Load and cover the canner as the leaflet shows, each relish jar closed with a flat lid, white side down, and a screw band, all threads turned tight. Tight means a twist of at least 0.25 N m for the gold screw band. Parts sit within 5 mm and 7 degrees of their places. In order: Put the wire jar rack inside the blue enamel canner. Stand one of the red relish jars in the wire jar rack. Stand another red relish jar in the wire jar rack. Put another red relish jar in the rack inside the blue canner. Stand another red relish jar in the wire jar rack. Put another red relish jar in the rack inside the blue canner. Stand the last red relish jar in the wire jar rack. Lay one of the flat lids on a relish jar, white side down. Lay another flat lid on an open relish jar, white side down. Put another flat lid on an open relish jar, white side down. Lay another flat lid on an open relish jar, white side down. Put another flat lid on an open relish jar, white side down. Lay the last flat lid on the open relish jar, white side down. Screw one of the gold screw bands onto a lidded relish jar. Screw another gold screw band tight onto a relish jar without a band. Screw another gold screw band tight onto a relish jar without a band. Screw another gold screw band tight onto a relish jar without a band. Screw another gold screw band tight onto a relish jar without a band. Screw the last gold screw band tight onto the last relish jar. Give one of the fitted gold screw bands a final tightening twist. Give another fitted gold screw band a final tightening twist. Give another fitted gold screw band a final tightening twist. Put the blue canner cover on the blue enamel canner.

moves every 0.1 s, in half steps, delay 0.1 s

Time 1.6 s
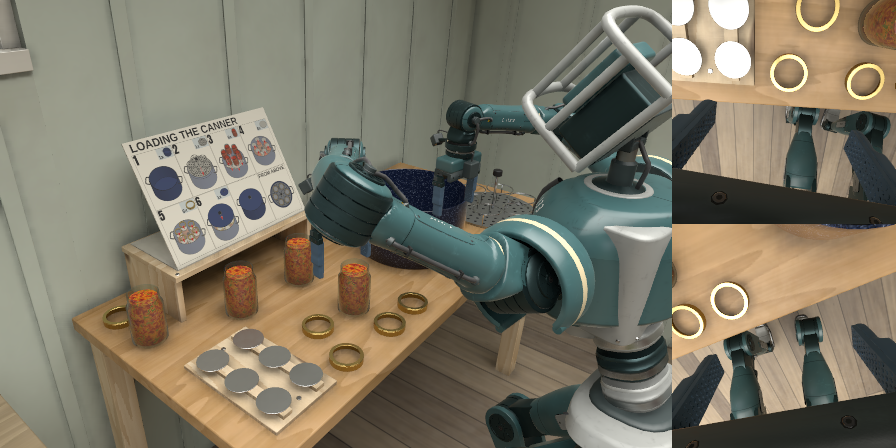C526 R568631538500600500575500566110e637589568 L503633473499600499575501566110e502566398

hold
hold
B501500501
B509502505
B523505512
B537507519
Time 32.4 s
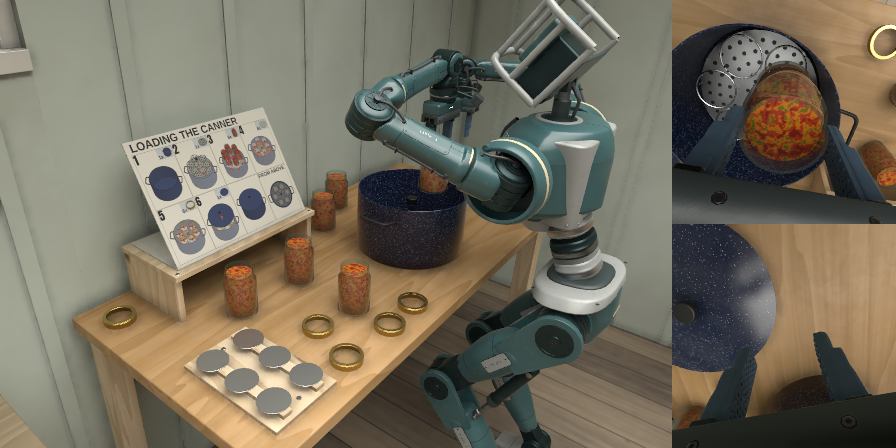C526 R600631680500600499583499445050e674583671 L564612579500600500436500423066e516573524

hold
L500514500
L498534500
L498558500
L498574502
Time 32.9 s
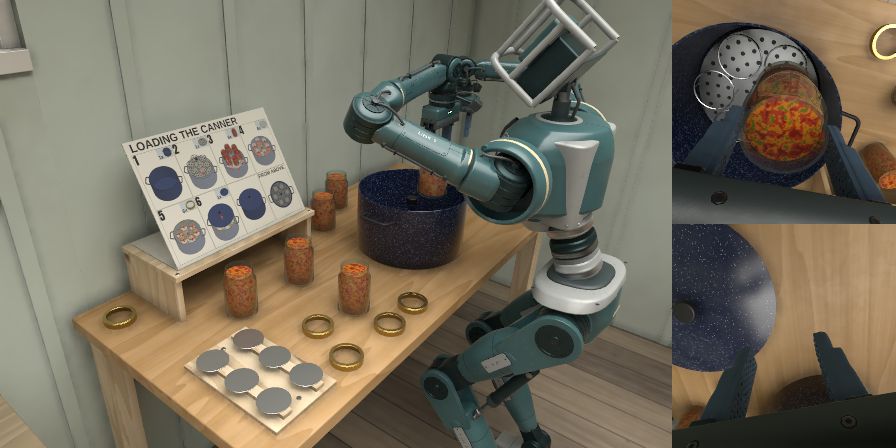C526 R600631680500600499583499445050e674583671 L563616579500600501436501423066e515576524

L498582500e489536505
L498582500e490536503
L500580500e491538507
L500576500e495536510
L500562500
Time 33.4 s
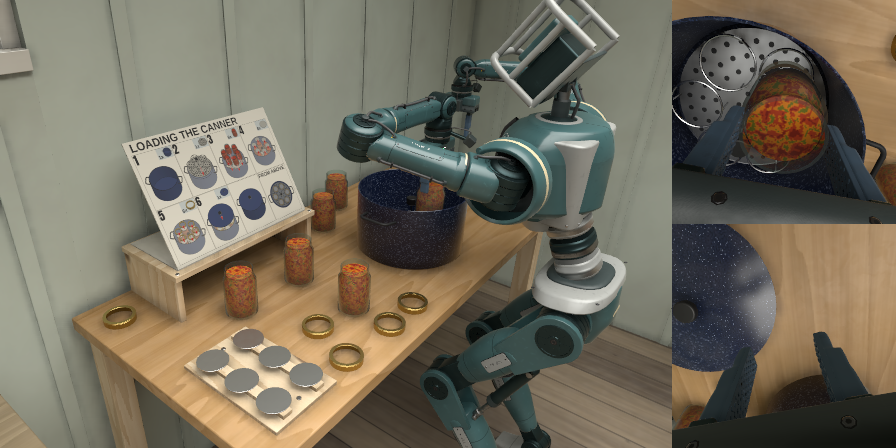C526 R600631680500600499583499445050e674582671 L563640579500600501436501423066e511587525

L500540500
L502516498
L502502498
L500496500500500502500
hold
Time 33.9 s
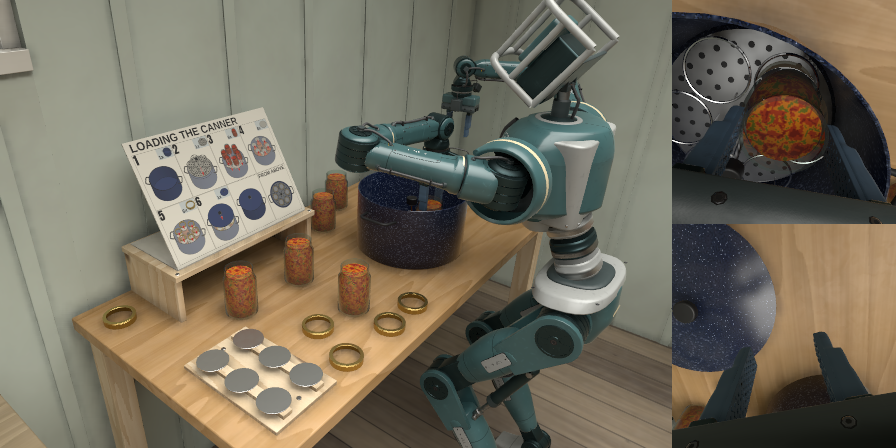C526 R600631680500600499583499445050e674583671 L563650579501600500436501423066e510592526

L500498500
L498514498
L498532496
L498542498
L500546500
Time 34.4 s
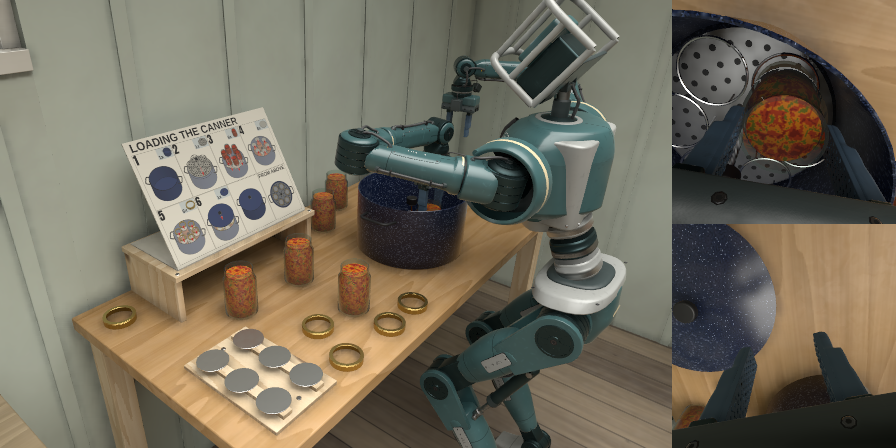C526 R600631680500600499583499445050e674583671 L563656578500600500436500423066e510596526

L500538500
L500526498
L500512498
hold
hold
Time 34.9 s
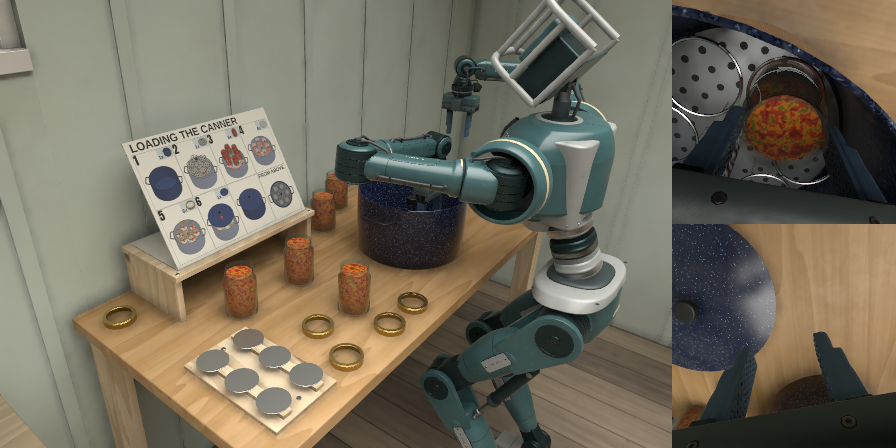C526 R600631679500600500583500445050e674582671 L563662578500600501436501423066e509600526

hold
L500496500500500500500
hold
hold
hold
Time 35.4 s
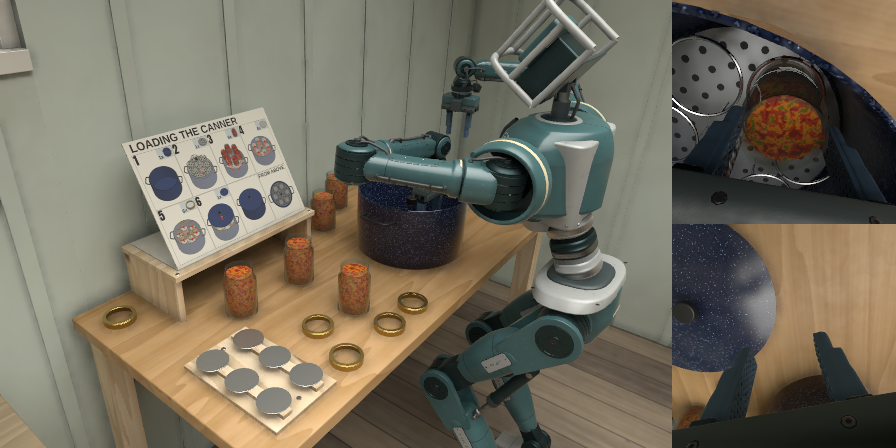C526 R600631680500600499583499445050e674583671 L563662578501600501436501423066e509600526

L500500500500500500514
hold
hold
hold
hold
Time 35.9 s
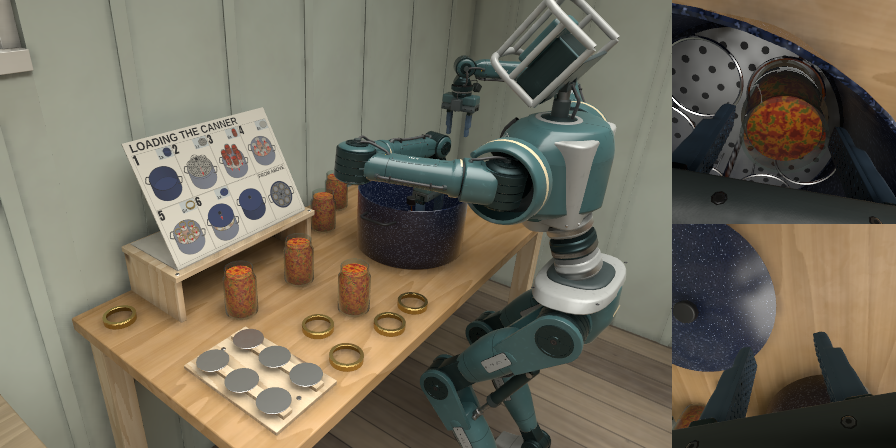C526 R600631680500600499583499445050e674583671 L563662578501600501436501423080e509600526

hold
L500486498498500502500
L500468498496500504500
L500442500
L498420502500498500500
L487422507500496500500
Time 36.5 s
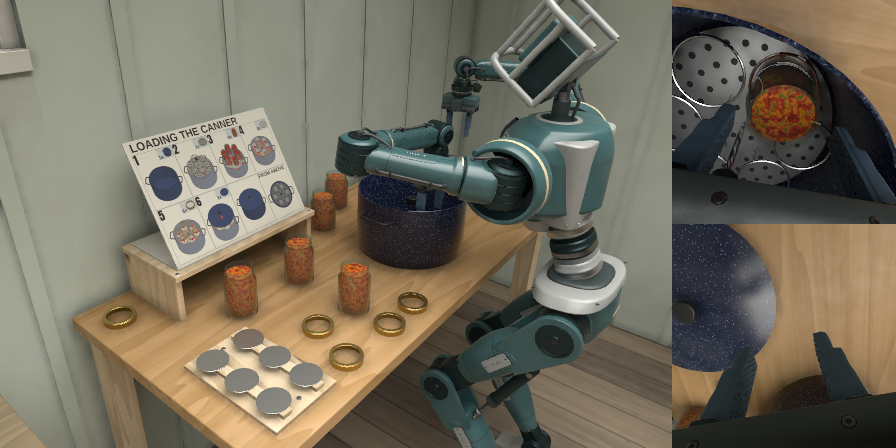C526 R600631680500600499583499445050e674583671 L562650578499600500437499423080e510593526

L470438517498494500504
L442462536498488498500e501484488
L418484554500484498500e499496492
L403496562500480500500
L397500566500478502500
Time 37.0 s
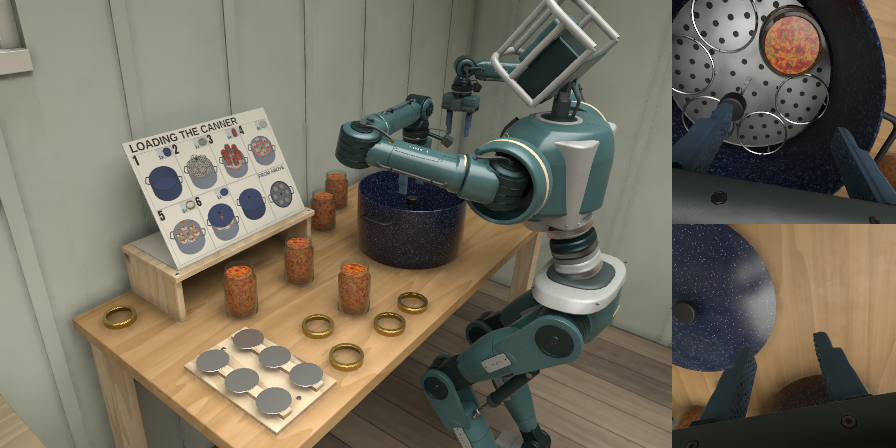C526 R600631680500600499583499445050e674583671 L548641588500600499445499417084e510589524

L394500567502478502500
L394500567502478500500e507504533
L394502569502478500500e511500545
L394506569502478502500e515506554
L396522568502478502500e518516562
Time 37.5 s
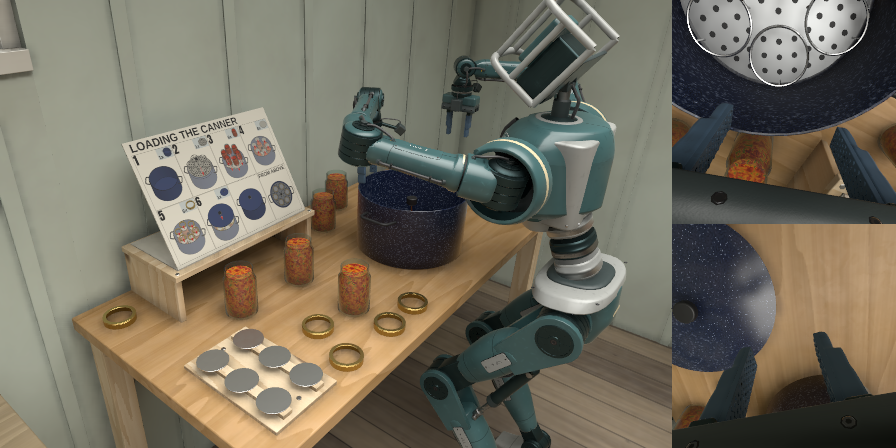C526 R600631680500600500583499445050e674583671 L518641606501600499464499407084e512591532

L401540564500480502500e525522569
L411552559500482502500e531530574
L422554552502484502500e535536574
L440546540502488502500e538530564
L457534528502492502500e536520556
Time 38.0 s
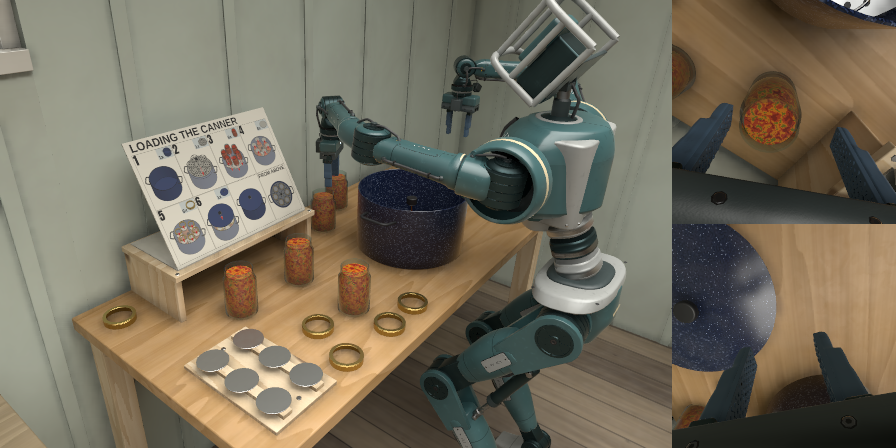C526 R600631680500600500583499445050e674582671 L494652622501600498480499402084e519598551

L476520518
L493508507502498502500
hold
hold
L496514500
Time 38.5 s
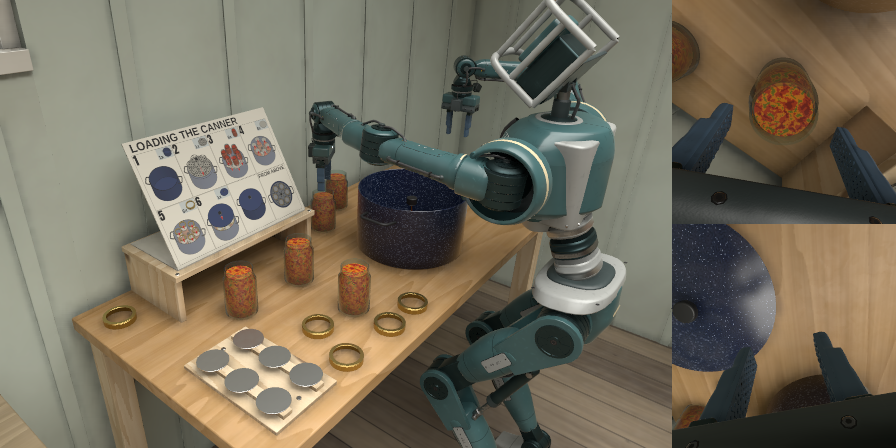C526 R600631680500600499583499445050e674583671 L490656625500600499483499401084e525601559

L494526499
L496538500
L500542502
L502536502
L500524500
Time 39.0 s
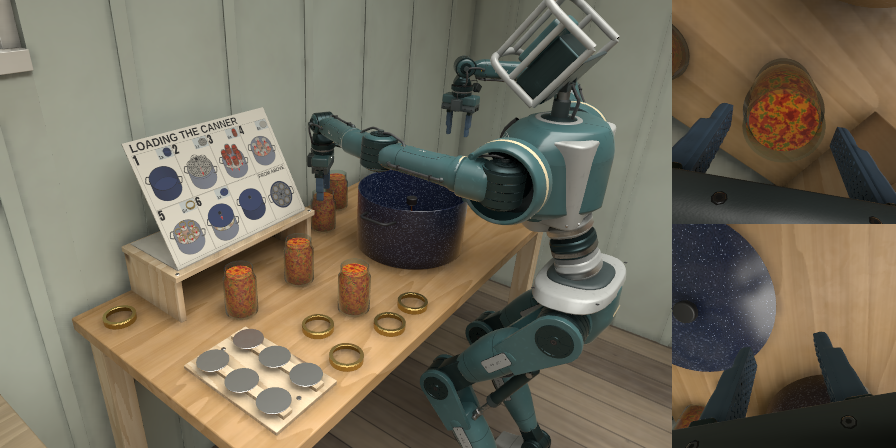C526 R600631680500600499583499445050e674583671 L489665625500600499483499401084e525606559

L500514500
hold
hold
L500498500500500500472
hold
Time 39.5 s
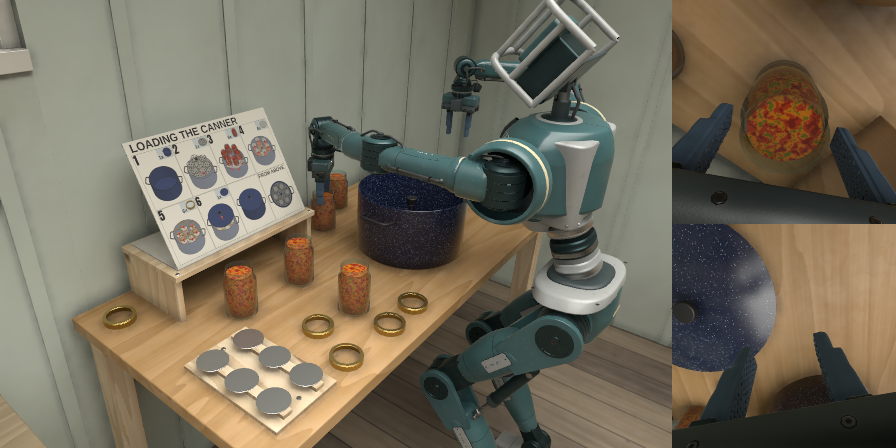C526 R600631680500600499583499445050e674583671 L489667625500600499483499401081e525607559

L500500500
hold
hold
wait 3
L502482500
L504458500
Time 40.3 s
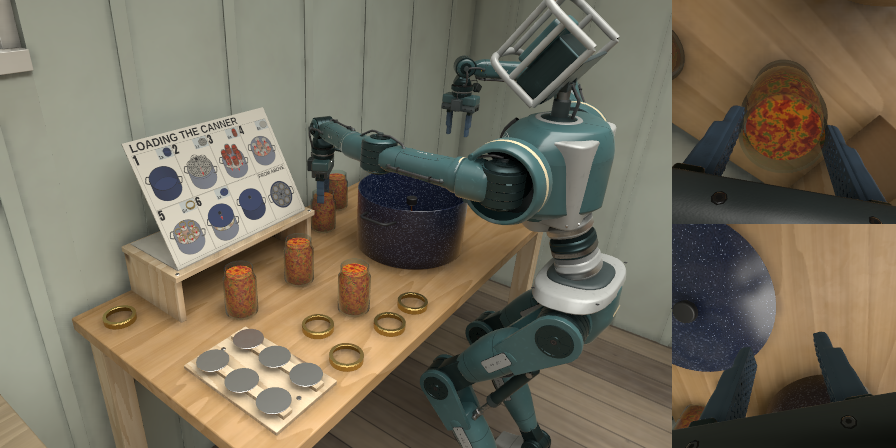C526 R600631680500600499583499445050e674583671 L489667624500600499483499401066e525607559

L510420497
L521392492
L529382489e487438472
L537380488e493434473
L542382486e500434478
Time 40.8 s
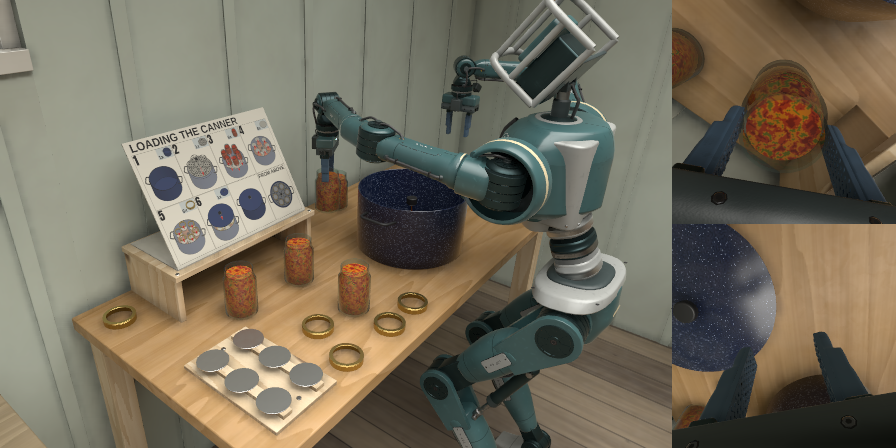C526 R599631680500600499583499445050e674582671 L495643623500600499483499401066e522592553

L542384486
L544394486
L552410483
L569440477
L587468473e486478460
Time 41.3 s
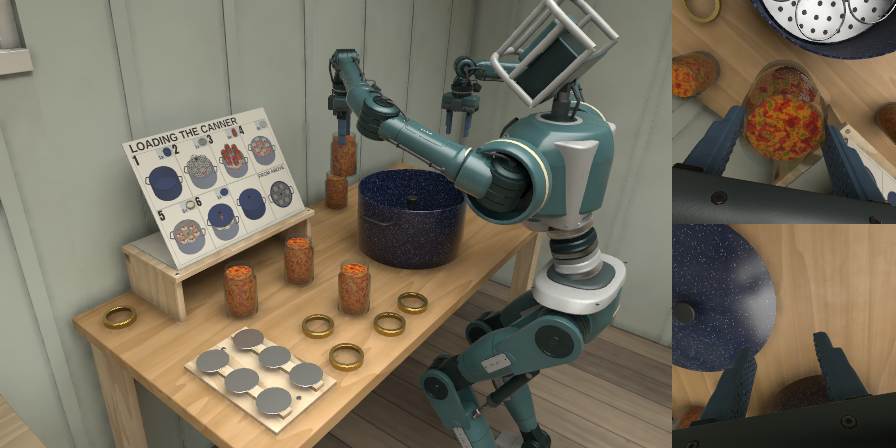C526 R600631680500600499583499445050e674583671 L508615619500600500484500401066e522580547

L604486467e486482460
L614492464500500500500e492476463
L616496464e501468472
L616498466e506470483
L618498464498500500500e509478495
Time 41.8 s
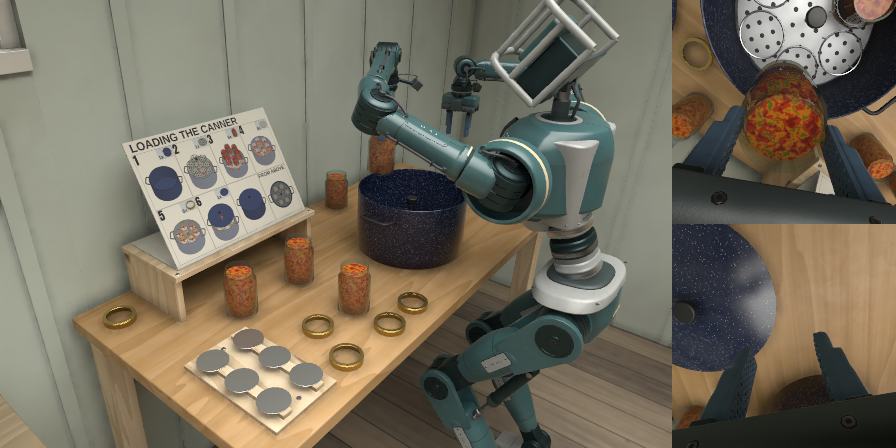C526 R600631680500600499583499445050e674582671 L537613609500600500484500401066e520573538

L618498464e514478503
L618498464500500500500e517476510
L614500466e520476516
L597508472e522480520
L577520478
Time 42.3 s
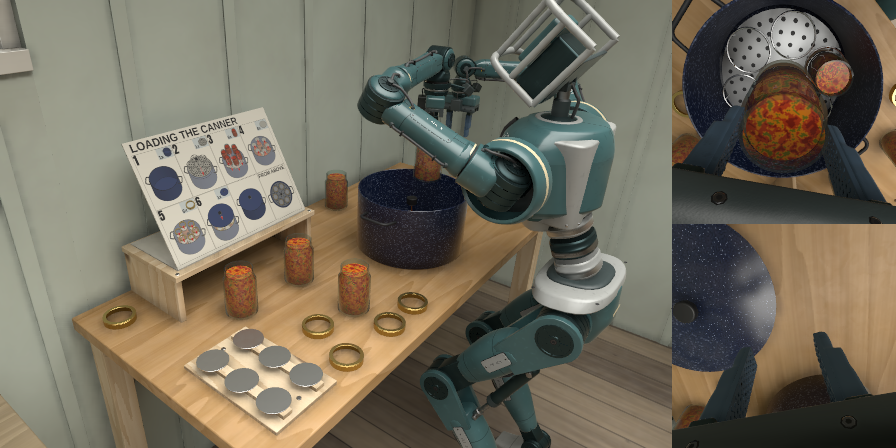C526 R600631680500600499583499445050e674582671 L569614599500600500483500401066e525567541

L550544487
L525568495500500500500
L508584499
L502588500
L500588500
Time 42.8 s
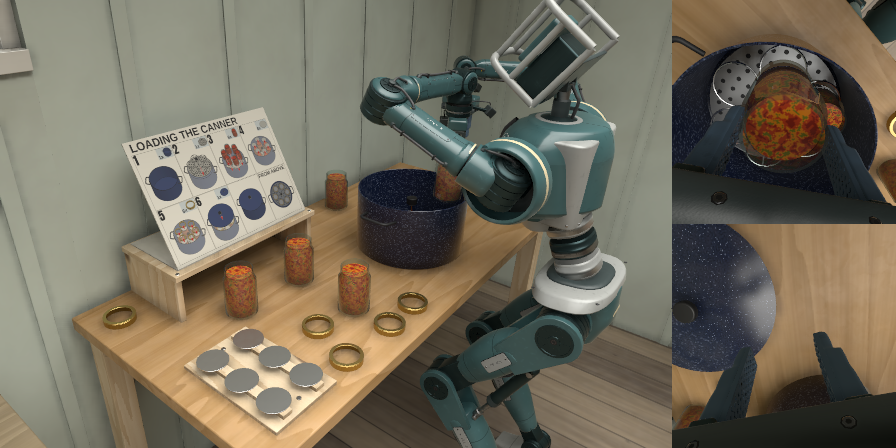C526 R600631680500600499583499445050e674583671 L578629597500600500484500401066e524572546

L500584500
L500566500
L500546500
L500520500
hold
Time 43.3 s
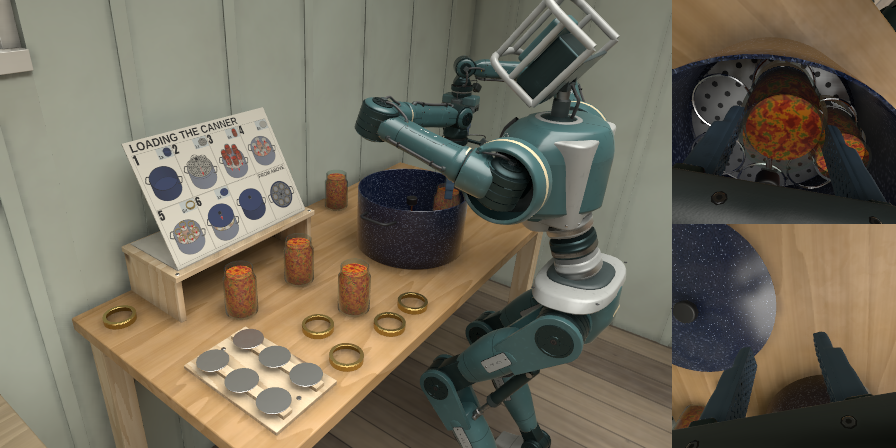C526 R600631680500600499583499445050e674582671 L578650597500600500484500401066e522583550

hold
L498514500
L498534502
L498544500
L498544500
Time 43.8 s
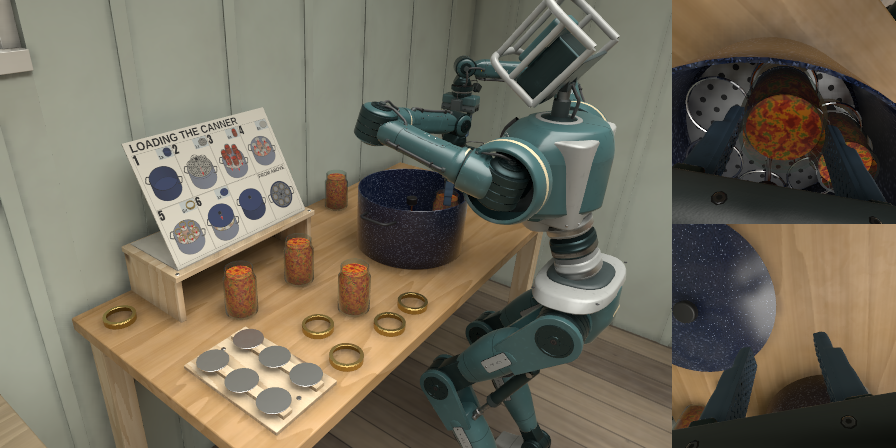C526 R600631680500600499583499445050e674583671 L578655597500600500483500401066e521586550

L500538500
L500526500
L500512500
hold
hold
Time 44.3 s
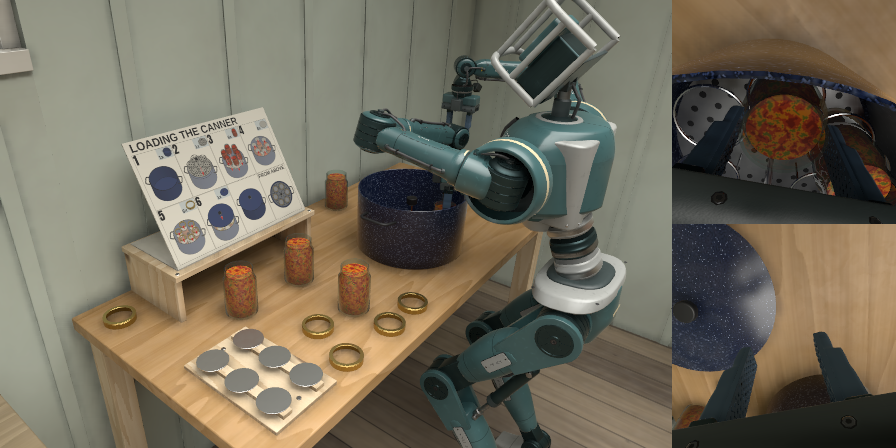C526 R600631680500600500583500445050e674582671 L578663597500600500483500401066e521591552

L500496500500500500500
hold
hold
hold
L500500500500500500514
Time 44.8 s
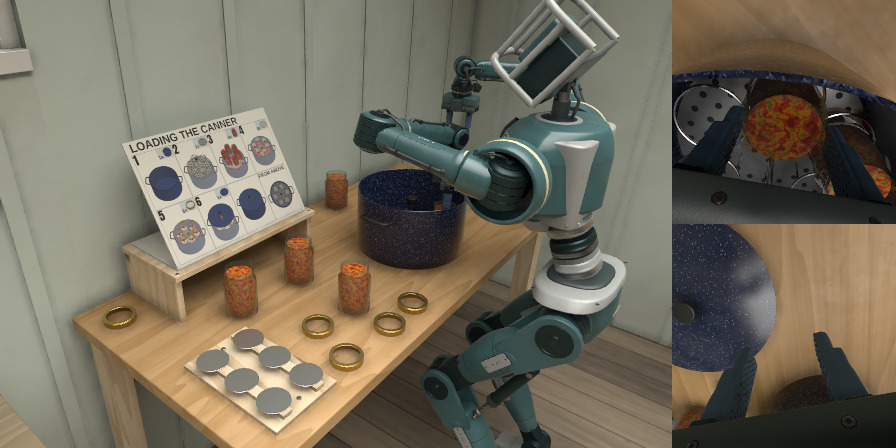C526 R600631680500600499583499445050e674583671 L578663597500600500483500401066e521591552

hold
hold
hold
hold
hold
L500488498
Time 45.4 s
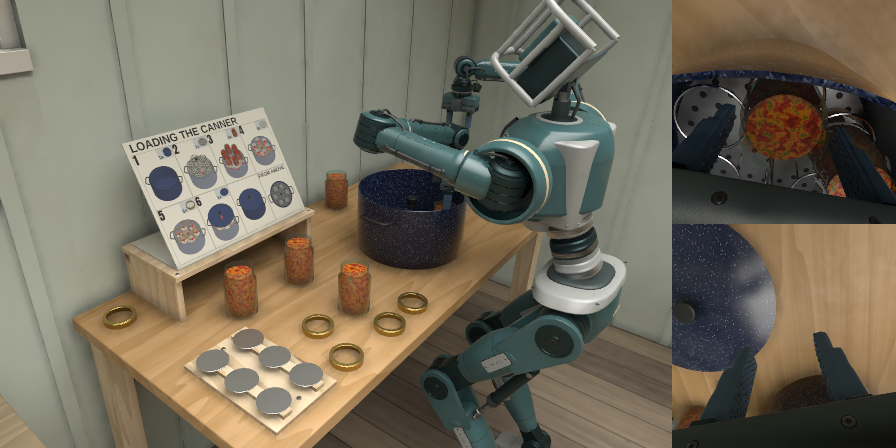C526 R600631680500600499583499445050e674582671 L578663597500600500483500401080e521591552

L500470496498500500500
L500442496
L498422498
L487422493
L471436487500498500504e490468463
